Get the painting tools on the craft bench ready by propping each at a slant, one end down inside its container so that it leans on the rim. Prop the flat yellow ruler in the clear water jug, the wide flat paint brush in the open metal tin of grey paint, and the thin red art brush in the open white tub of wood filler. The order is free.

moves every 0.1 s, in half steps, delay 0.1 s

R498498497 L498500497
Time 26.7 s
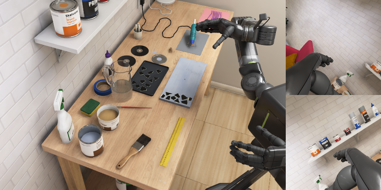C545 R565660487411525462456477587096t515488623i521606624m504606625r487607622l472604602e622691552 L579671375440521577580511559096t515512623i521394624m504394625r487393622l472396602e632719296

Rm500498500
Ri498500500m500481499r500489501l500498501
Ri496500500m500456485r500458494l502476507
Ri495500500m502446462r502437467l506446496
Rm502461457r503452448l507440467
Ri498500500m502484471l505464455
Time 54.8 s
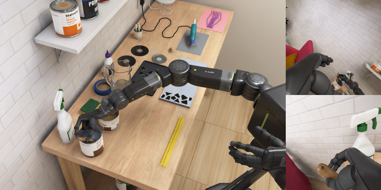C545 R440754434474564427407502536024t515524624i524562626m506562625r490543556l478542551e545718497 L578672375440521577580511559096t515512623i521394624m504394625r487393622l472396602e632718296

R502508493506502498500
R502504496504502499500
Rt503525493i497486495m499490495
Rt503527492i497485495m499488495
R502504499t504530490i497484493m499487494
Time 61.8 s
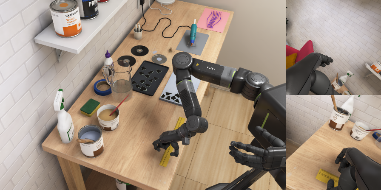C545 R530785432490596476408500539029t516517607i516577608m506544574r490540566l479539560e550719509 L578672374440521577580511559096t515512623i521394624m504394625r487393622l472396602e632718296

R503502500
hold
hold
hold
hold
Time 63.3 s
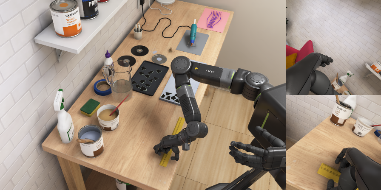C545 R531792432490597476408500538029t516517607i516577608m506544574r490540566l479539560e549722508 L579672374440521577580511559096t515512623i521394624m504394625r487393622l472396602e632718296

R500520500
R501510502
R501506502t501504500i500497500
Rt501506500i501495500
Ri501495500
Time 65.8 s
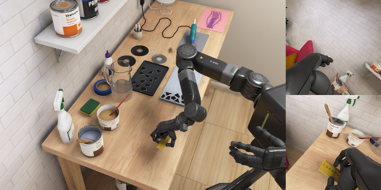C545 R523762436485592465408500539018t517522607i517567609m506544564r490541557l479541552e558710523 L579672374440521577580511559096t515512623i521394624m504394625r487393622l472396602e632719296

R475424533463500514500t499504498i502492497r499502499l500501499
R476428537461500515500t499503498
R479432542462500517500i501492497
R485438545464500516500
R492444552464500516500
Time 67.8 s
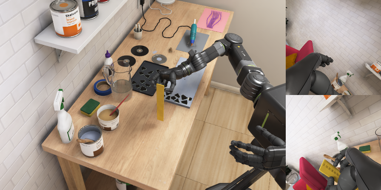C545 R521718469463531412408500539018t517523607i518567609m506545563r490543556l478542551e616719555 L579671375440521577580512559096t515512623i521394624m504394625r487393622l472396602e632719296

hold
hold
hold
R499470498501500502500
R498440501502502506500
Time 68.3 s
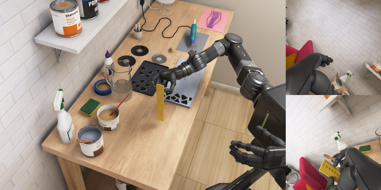C545 R521718469463531412408500539018t517523607i518567609m506545563r490543556l478542551e616719555 L579671375440521577580512559096t515512623i521394624m504394625r487393622l472396602e632719296

R493408508503506508500
R490394513505508509500
R482386519506510511500e451494493
R474388525507510512500t499504497i501491496e446494489
R464392536507510512500t499503498i501492497e443490489
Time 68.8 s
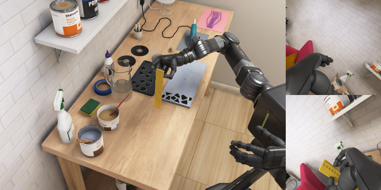C545 R519694473456531416411492544018t517523607i518567609m506545563r490543556l478542551e607718554 L579671375440521577580512559096t515512623i521394624m504394625r487393622l472396602e632719296

R455400543509510511500
R446414551510512513500t498503497
R438426557510514515500t498504497i501491496
R427446565510516515500t499505497i501490495
R421466570510516515500t500506497i502488495
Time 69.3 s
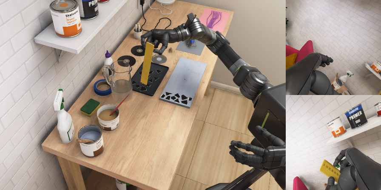C545 R505671486444532423417478551018t517523607i518567609m506545563r490543556l478542551e595714550 L579672375440521577580511559096t515512623i521394624m504394625r487393622l472396602e632719296

R417494573512516516500t500508496i502487494
R422516569512514516500
R437532555510512513500t499509495i502486493
R457532536506510511500
R480520516
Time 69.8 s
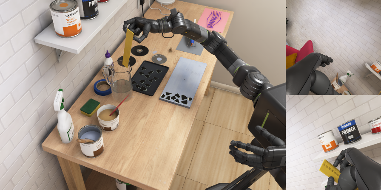C545 R486673503433532433426464557018t517523607i517567609m506545563r490543556l478542551e594713550 L579672375440522577580511559096t515512623i521394624m504394625r487393622l472396602e632719296

Rt499508496i502488494
R500498497t499505497i502491496
Rt499503498i502492497
hold
R499510498i501492496
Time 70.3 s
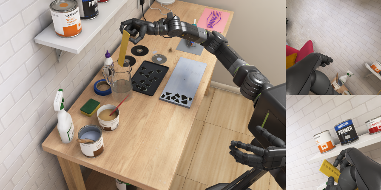C545 R485675505431531435428462558018t517523608i518567609m506545563r490543556l478542551e595713550 L579672375440521577580511559096t515512623i521394624m504394625r487393622l472396602e632719296

R498532501
R492556506501502502500
R484574515501504502500
R469580525499506498500
R455576533494504489500
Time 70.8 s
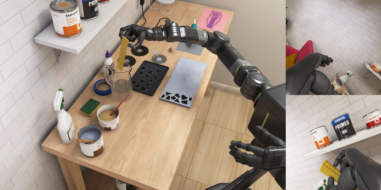C545 R481690508429531436429462560018t517523608i517567609m506545563r490543556l478542551e599714552 L579672375440521577580511559096t515512623i521394624m504394625r487393622l472396602e632719296

R443568535490502480500
R438564534487502474500
R441562531488502471500t498504497
R448564531489502470500t499505497i502490496
R461566528492502471500t499506496i502489495
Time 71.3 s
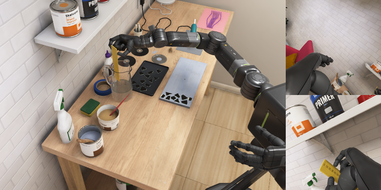C545 R468705517435538434425482563018t517523608i517567609m506545563r490543556l478542551e591713549 L579672375440521577580511559096t515512623i521394624m504394625r487393622l472396602e632719296

R475568527495502474500t499505497i501490496
R489560521500502480500t499503497i501491496
R498554517503502485500i501492496
R503544510504502489500
R506538508505500493500
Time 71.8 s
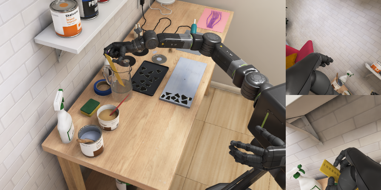C545 R464722523442547434424497565018t517523607i517567609m506545563r490543556l478542551e587714547 L579672375440521577580511559096t515512623i521394624m504394625r487393622l472396602e632719296

R508530507
R507524505503500498500
R505518503
R504514502
R506510501
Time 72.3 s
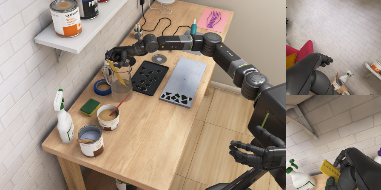C545 R465729525443551435424498565018t517523607i517567609m506545563r490543556l478542551e589714548 L579672375440521577580511559096t515512623i521394624m504394625r487393622l472396602e632719296

hold
hold
Rt499504498i502490496
Rt499505497i502489495
Rt499504498i501491496
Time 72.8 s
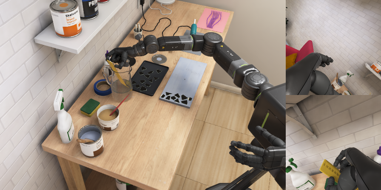C545 R465730524443550435424498565018t517523607i517567609m506545563r490543556l478542551e589714548 L579672375440521577580511559096t515512623i521394624m504394625r487393622l472396602e632719296

Rt499501499i500497499
Rt500499500i500501500
Rt499498500i500502500
Rt499497500
R500496497t499495500i499507500m500499504r500499502l500499501
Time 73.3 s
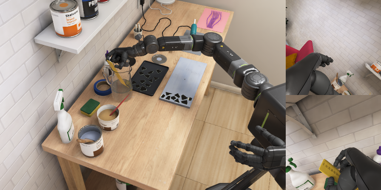C545 R465730525443551435424498565020t517522607i517568609m506545563r490543556l478542551e589714548 L579672375440521577580511559096t515512623i521394624m504394625r487393622l472396602e632719296

Rt499493502i499510499m500498507r500498506l501498505
R500496497t499496500i499508499m500498507r500499505l500499504
Rt500499499m500500506l500499502
Rm500501504r500500502l501498503
R504494502m500501503
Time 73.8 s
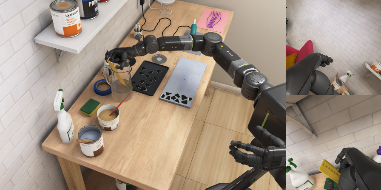C545 R465730525443551435424498565030t516516607i516578608m506543572r490541561l478540555e589714548 L579672375440521577580511559096t515512623i521394624m504394625r487393622l472396602e632719296

R520480520r500500502
R538464539502502499500m500500501r500500502l500500501e536502517
R555456538508508497500r500500502l500501501e549502520
R563456524513516494500r500500502e549504520
R564460503519522492500l500501501
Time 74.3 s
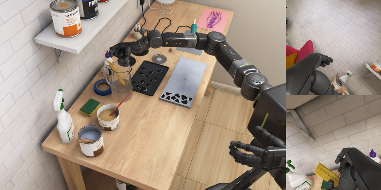C545 R473724531442554439426497567030t516516607i516578608m506543574r490541565l478539558e598714551 L579672375440522577580511559096t515512623i521394624m504394625r487393622l472396602e632719296

R566466486523526490500r500499501
R572470471523526487500
R578468464521526488500
R575470466515518493500
R563476470509510495500
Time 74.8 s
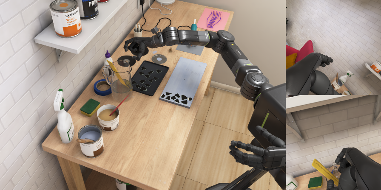C545 R491716528436567463442489581030t516516607i516578608m506543574r490540566l478539559e606714554 L579672375440521577580511559096t515512623i521394624m504394625r487393622l472396602e632719296

R538488483
R514496489
hold
hold
R498498497500500500500
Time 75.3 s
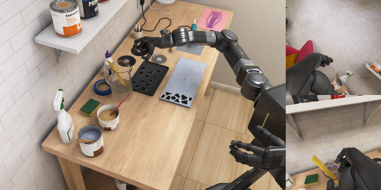C545 R498714526436569466444488582030t516516607i516578608m506543574r490540566l478539559e608714554 L579672375440521577580511559096t515512623i521394624m504394625r487393622l472396602e632719296

hold
R500498497
hold
hold
hold
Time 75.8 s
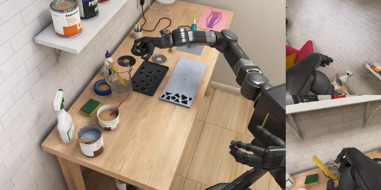C545 R498714526436569466444488582030t516516607i516578608m506543574r490540566l478539559e608714554 L579671375440521577580512559096t515512623i521394624m504394625r487393622l472396602e632719296

hold
hold
hold
hold
hold
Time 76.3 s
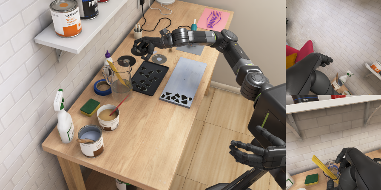C545 R498714526436569466444488582030t516516607i516578608m506543574r490540566l478539559e608714554 L579671375440521577580511559096t515512623i521394624m504394625r487393622l472396602e632719296

hold
hold
hold
hold
hold
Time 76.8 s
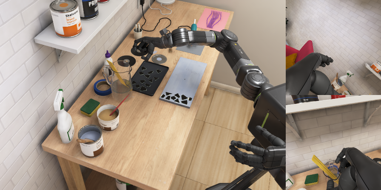C545 R498714526436569466444488582030t516516607i516578608m506543574r490540566l478539559e608714554 L579672375440521577580511559096t515512623i521394624m504394625r487393622l472396602e632719296

done
